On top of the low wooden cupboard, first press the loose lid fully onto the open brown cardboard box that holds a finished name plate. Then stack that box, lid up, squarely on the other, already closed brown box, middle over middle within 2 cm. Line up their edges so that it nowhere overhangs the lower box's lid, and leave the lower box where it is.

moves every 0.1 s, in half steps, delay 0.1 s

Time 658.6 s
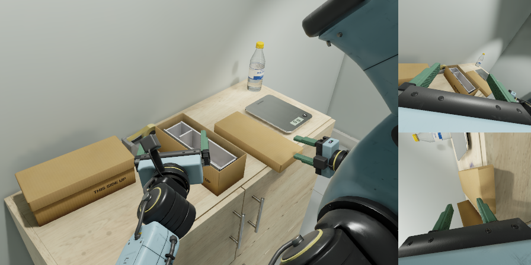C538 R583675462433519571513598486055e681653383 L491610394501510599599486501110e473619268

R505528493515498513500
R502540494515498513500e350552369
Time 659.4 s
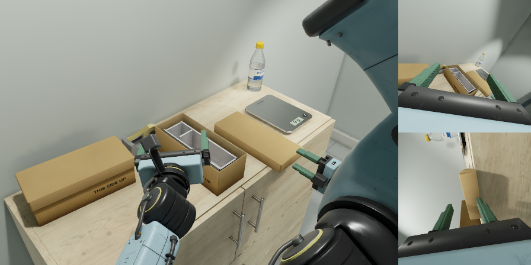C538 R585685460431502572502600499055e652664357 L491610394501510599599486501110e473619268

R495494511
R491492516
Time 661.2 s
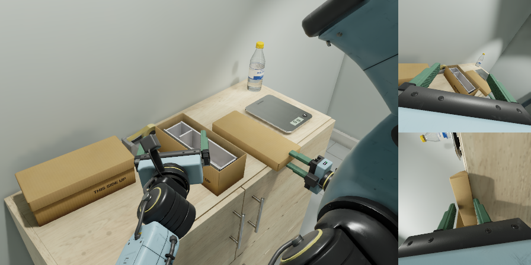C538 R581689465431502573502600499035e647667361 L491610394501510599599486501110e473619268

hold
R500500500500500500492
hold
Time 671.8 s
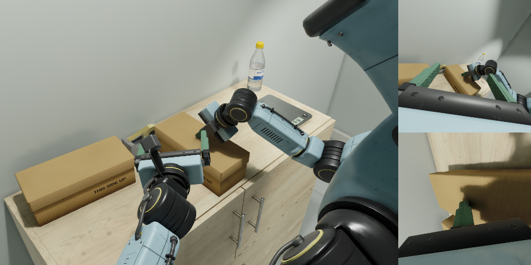C538 R504667464449578537563563454000e596656427 L491610394501510599599486501110e473619268

R500520500498500496500
hold
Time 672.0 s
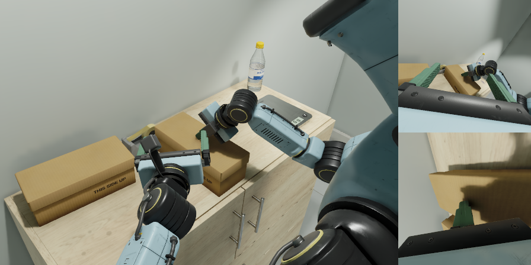C538 R504667464449578537563563454000e596657427 L491610394501510599599486501110e473619268

hold
R500480503498500499500
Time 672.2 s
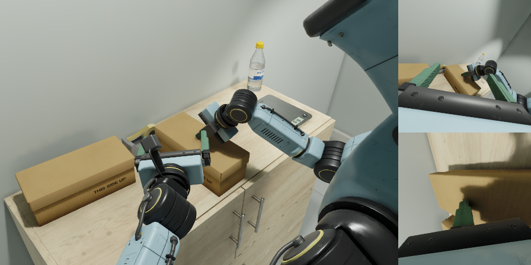C538 R504667464450578537563563454000e596656427 L491610394501510599599486501110e473619268

R507456507498500499540
R530440531500504500540
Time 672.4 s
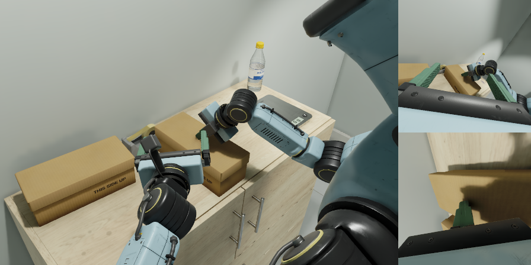C538 R504665464450578537563562453000e595655428 L491610394501510599599486501110e473619268

R557448551500506497540
R573452567497508498535
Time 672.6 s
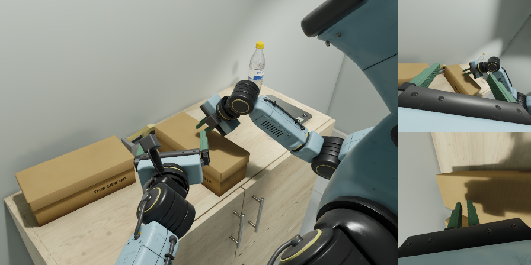C538 R509659468451578538562562452027e597653432 L491610394501510599599486501110e473619268

R575462571497508498500
R574464572498508496500e530486534
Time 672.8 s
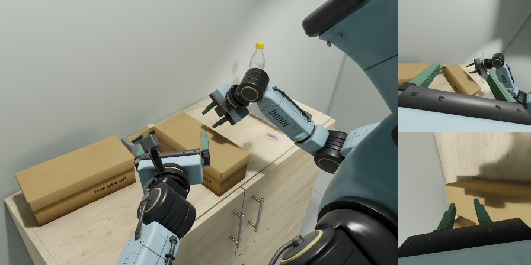C538 R517654475452579538562561450055e601652436 L491610394501510599599486501110e473619268

R577464572498510496500
R577464572498510496500
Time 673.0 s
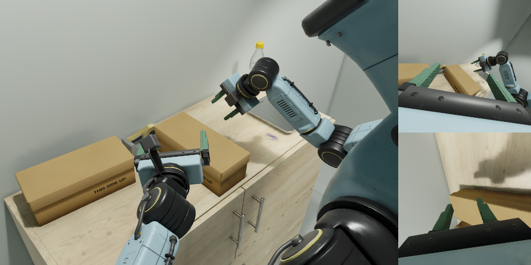C538 R525650483455580539561560448055e604650440 L491610394501510599599486501110e473619268

R573464569498508496500
R562470558497506498500
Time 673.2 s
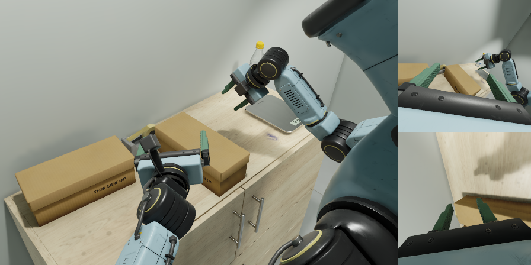C538 R533646491457581540560558445055e608647444 L491610394501510599599486501110e473619268

R548478544498506499500
R525490523
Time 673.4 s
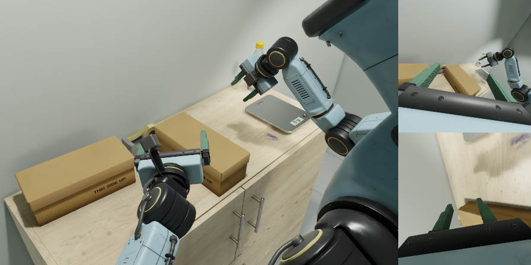C538 R539643497458582539559557443055e611646446 L491610394501510599599486501110e473619268

R509496509
hold
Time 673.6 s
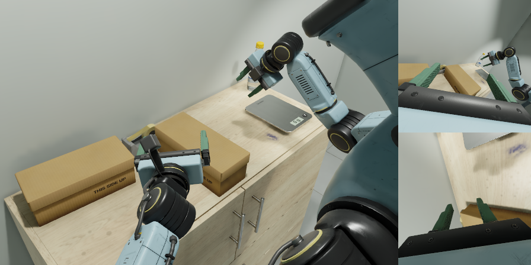C538 R541643498459582540558557443055e611645447 L491610394501510599599486501110e473619268

hold
L490498510507502490460
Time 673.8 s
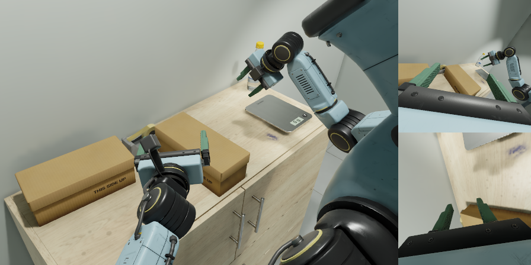C538 R541643499459582540558557443055e611645447 L491610394501510599599486501110e473619268

L479494522514502480460
L468492531517502473460
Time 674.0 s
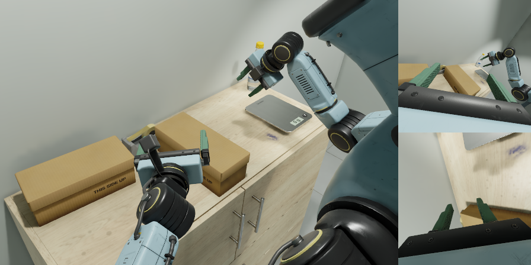C538 R541642499459582540558557443055e611645447 L490610395502507600598481499102e474622269

L465492536519504469460
L465494539520506468500
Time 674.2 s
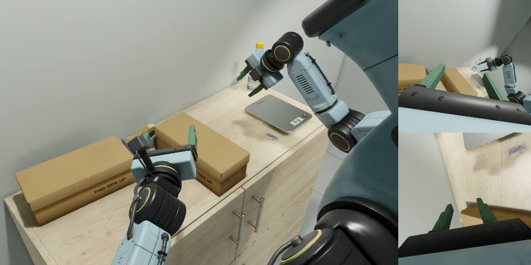C538 R541643499459582540558557443055e611645447 L486609399503500600596471497073e474625272

L465496539519506467500
L469502540516508467500
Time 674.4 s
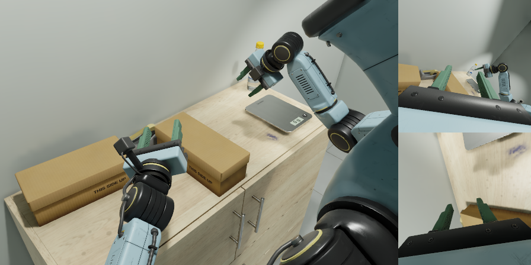C538 R541643499459582540558557443055e611645447 L482608403505492600591460492055e474629276

L477508540516512467500
L483518542513516468500
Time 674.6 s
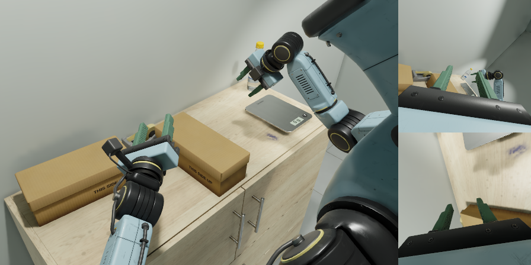C538 R541643499459582540558557443055e611645447 L479609407508486599585450486055e473630281

L487524540508518469500
L492530539505522469500
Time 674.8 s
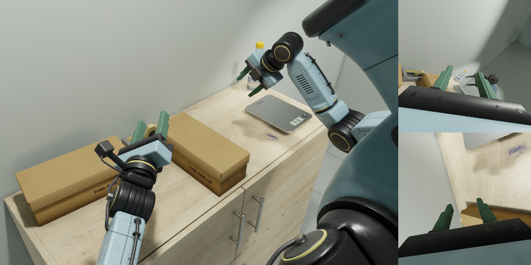C538 R541643499459582540558557443055e611645447 L477611412512480597577441478055e470628285

L501536537502524470500
L508542537498524472500
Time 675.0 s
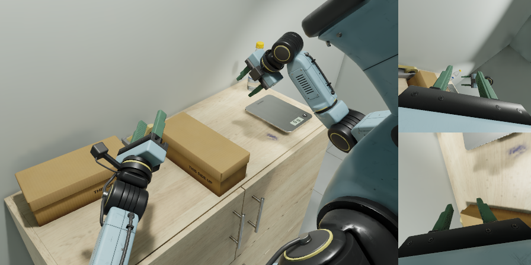C538 R541643499459582540558557443055e611645447 L477614416518477596568433471055e468625290

L514546535494526474500
L518550533489528475500
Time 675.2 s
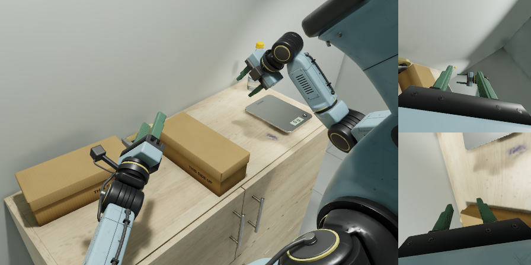C538 R541643499459582540558557443055e611645447 L478619420524475594558426466055e466623296

L522554531485528477500
L527556527483528478500
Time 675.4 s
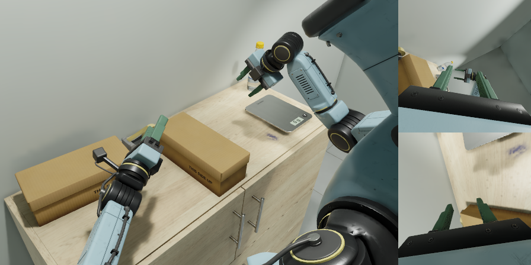C538 R541643499459582540558557443055e611645447 L479623423530476592549421464055e465622298

L530556524482526480500e495484553
L531556522479526481500
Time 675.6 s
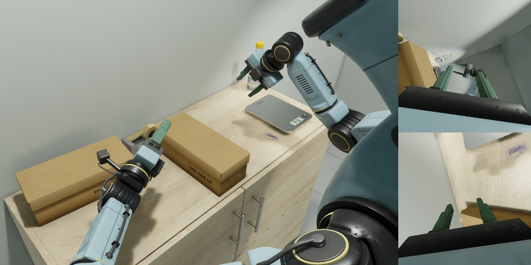C538 R541643499459582540558557443055e611645447 L483630426540480590536414464055e465620307

L532556520478526482500
L533558516476524483500
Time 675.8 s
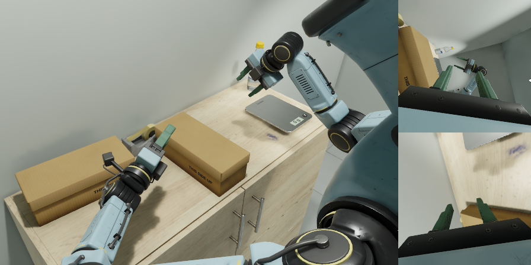C538 R541642499459582540558557443055e611645447 L485635428545482588529410467055e464619310

L532558513474524484500
L535558510473524486500
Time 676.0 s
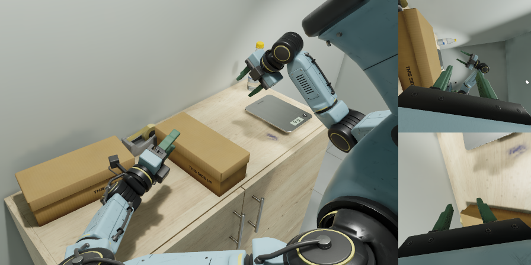C538 R541643499459582540558557443055e611645447 L490643430554488583518405475055e465618318

L535556510472522488500
L534558507470522486500
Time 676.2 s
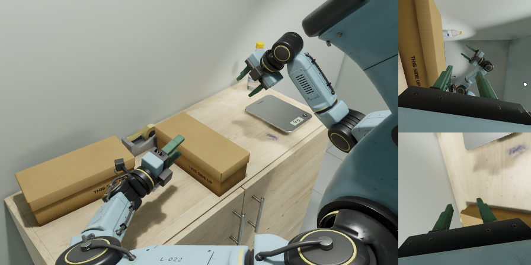C538 R541643499459582540558557443055e611645447 L493649431561493579511402483055e466618323

L534558507473522486500
L532566510480516491500e524520559
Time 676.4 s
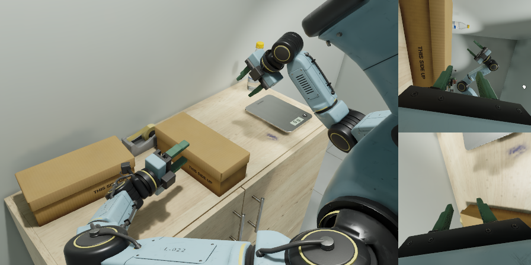C538 R541643499459582540558557443055e611645447 L497655432567498574505400493055e468619329

L528572515489510495500e533530553
L523568516494504498500
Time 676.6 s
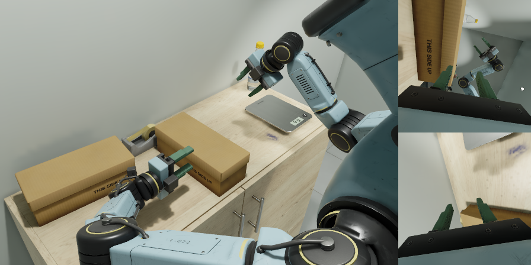C538 R541643499459582540558557443055e611645447 L500662433571500571501400499055e471622335

L515554513
L507532507500500500500
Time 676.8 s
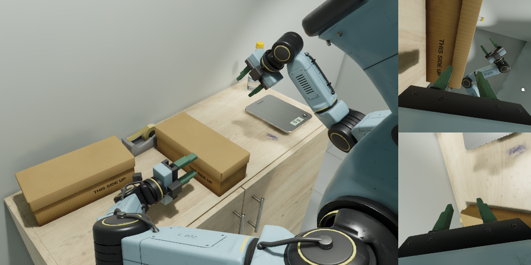C538 R541643499459582540558557443055e611645447 L502669435572501570501400501055e475626338

hold
hold
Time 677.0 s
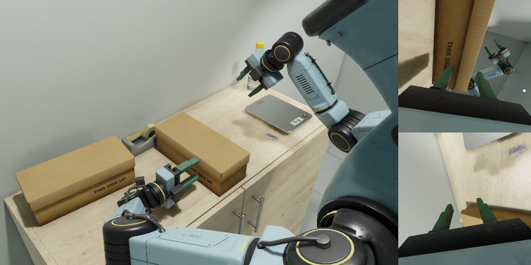C538 R541643499459582540558557443055e611645447 L503672436572501570500400501055e476627339

hold
L509492509
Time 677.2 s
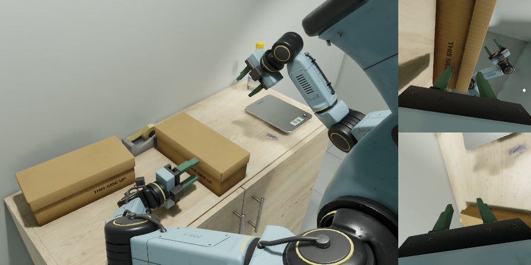C538 R541643499459582540558557443055e611645447 L503672436572501570500400501055e476627339

L519486518
L524488522
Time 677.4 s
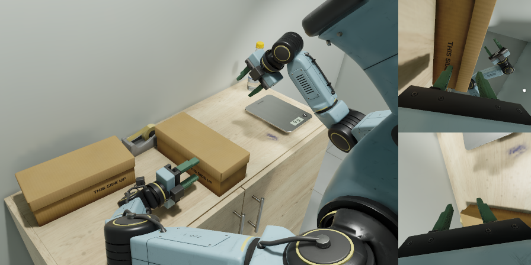C538 R541643499459582540558557443055e611645447 L504671437572501570501400500055e476626340

L521494519
L514498512
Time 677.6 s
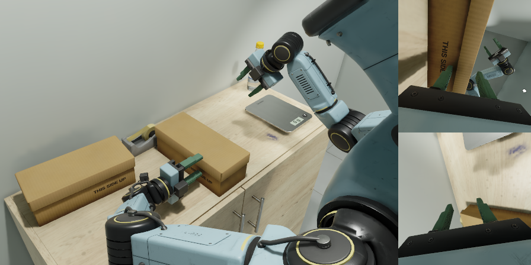C538 R541643499459582540558557443055e611645447 L507670439572501570501400501055e477626341

L507500507
L503500502
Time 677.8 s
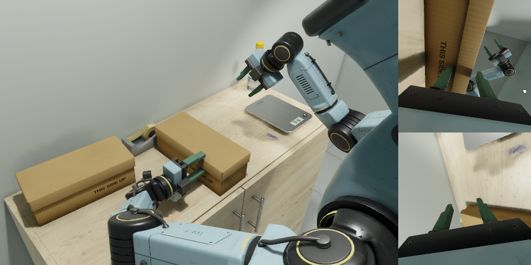C538 R541643499459582540558557443055e611645447 L508670440572501570501400501055e477626341

hold
L500500500500500500472
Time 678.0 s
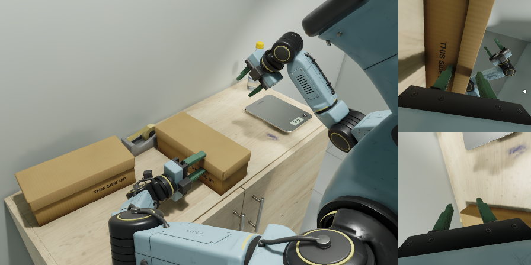C538 R541643499459582540558557443055e611645447 L508670440572501570501400501055e477627342

hold
hold
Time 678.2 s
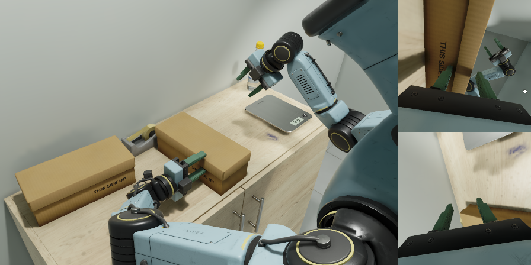C538 R541643499459582540558557443055e611645447 L508670440572501570501400501044e477627342

hold
hold
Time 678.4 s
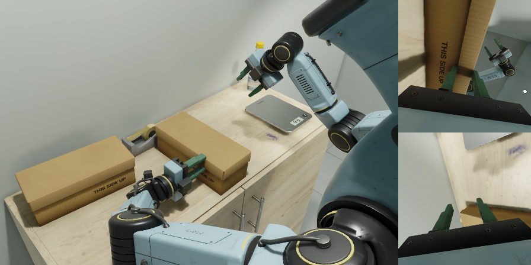C538 R541643499459582540558557443055e611645447 L508670441572501570501400501035e477627342

hold
L498466499500498500500
L498432499500498500490
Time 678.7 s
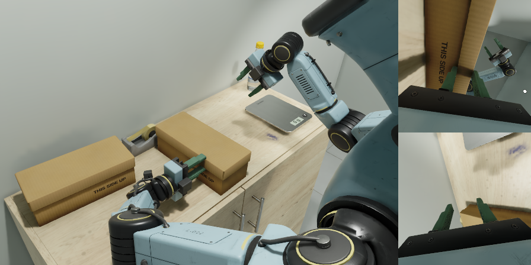C538 R541643499459582540558557443055e611645447 L508669440572501570501400501035e476625340

L496402499502498501500
L494394498503496500500e462434471
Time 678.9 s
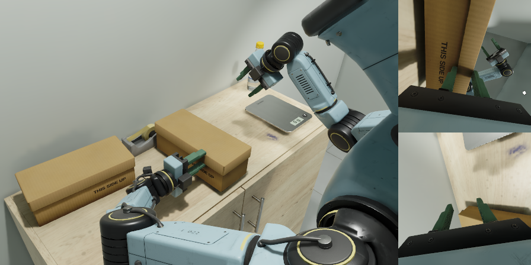C538 R541643499459582540558557443055e611645447 L508661440571502571501400502035e471619337

L480392493503488500500
L469404485503480500500
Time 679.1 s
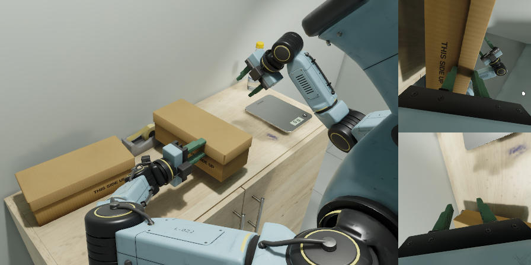C538 R541643499459582540558557443055e611645447 L507649440569502573501400502035e467611333

L455430480504470501500
L446458476504466501500
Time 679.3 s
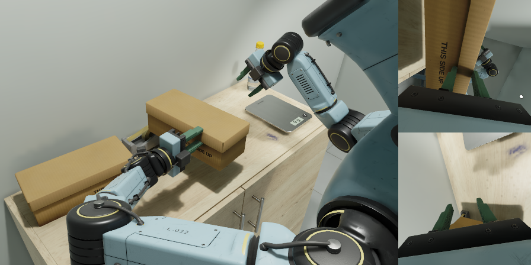C538 R541643499459582540558557443055e611645447 L503640438562502579501400502035e464608325

L443476477503464500500
L445480481503462500500
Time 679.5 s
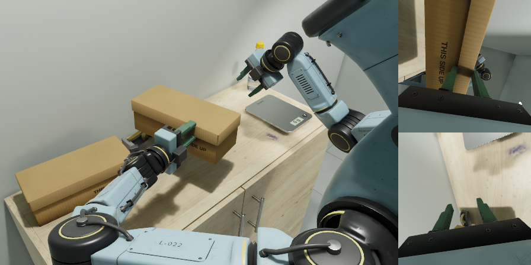C538 R541643499459582540558557443055e611645447 L498637436553502585501400502035e463609321

L447486482503462500500
L447492485503464500500
